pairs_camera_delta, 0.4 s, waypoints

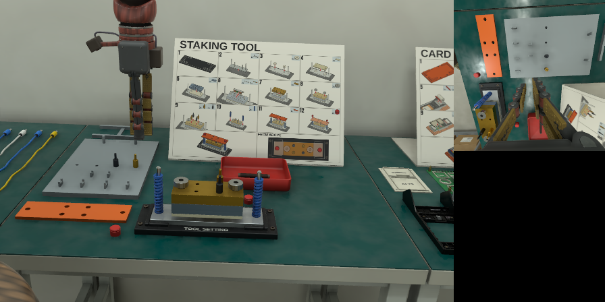R -176 -47 913, -4 92 39, 0 -39 92, 15. Camera 1246, 4 -92 -39

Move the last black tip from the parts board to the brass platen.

position x=-62 y=+15 z=+69 rotation rx=+0.5 ry=-0.1 rz=+0.3
